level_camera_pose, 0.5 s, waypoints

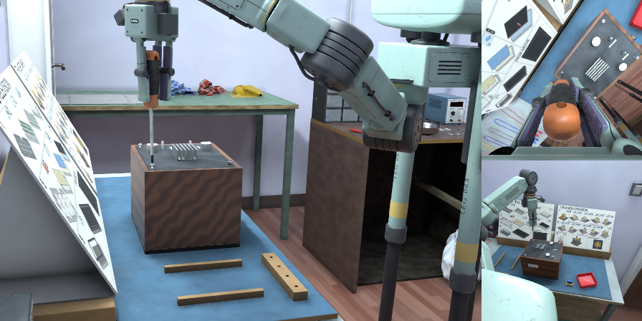R -154 129 1037, 0 100 0, 58 0 81, 29. Base. Camera 441, 1 24 97, 100 -4 0
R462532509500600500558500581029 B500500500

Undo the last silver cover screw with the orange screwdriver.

R461532510500600500600500491000
